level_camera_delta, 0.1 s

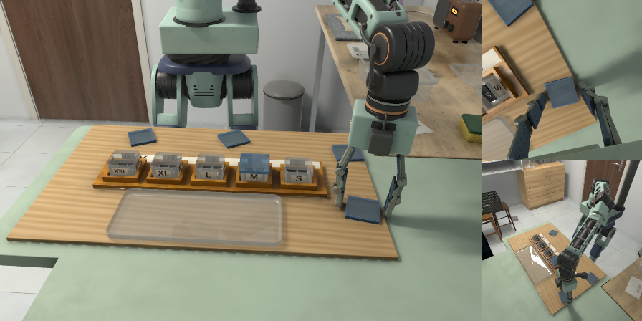R 225 457 547, 0 100 0, 95 0 -30, 73. Base. Camera 492, 0 56 83, 100 0 0

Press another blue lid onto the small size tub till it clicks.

R500503499500500500500 B500500500
